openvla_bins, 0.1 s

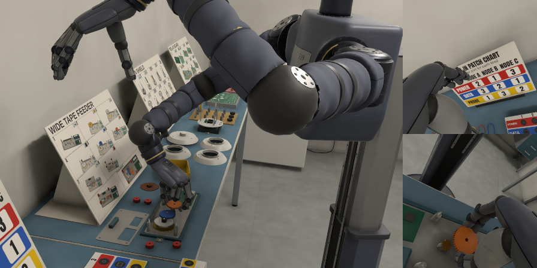R -76 196 1330, -7 93 35, 92 20 -35, 36, tips 15 20 124, 24 71 126, 6 71 125, -10 43 56, -22 42 51. L -182 -107 815, -7 93 35, 99 3 12, 96, tips 15 12 123, 21 -106 124, 4 -106 125, -13 -107 122, -28 -104 102. Base. Camera 699, 7 -93 -35

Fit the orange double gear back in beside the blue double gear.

128 128 128 128 128 128 56 128 127 128 128 129 128 128 128 128 128 128 128 128 128 128 128 128 128 128 128 128 255 128 128 128 128 128 128 128 128 128 128 128 128 128 128 128 128 128 128
